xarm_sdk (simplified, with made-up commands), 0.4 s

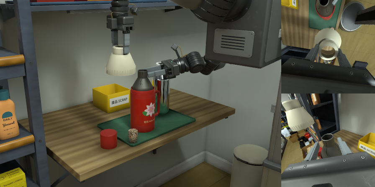R 482 23 261, 59 79 -17, 80 -60 0, 60. L 471 199 387, 1 -1 -100, -99 17 -1, 58. Base. Camera -328 975 588, 63 -70 -32, -74 -67 0
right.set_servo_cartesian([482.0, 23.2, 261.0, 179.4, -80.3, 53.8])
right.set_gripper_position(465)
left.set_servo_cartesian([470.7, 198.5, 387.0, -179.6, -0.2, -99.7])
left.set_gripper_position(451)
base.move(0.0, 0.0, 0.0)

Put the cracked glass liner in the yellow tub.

right.set_servo_cartesian([501.0, 47.7, 255.3, 179.3, -80.2, 53.8])
left.set_servo_cartesian([471.3, 199.4, 386.7, -179.6, -0.3, -99.7])
left.set_gripper_position(356)
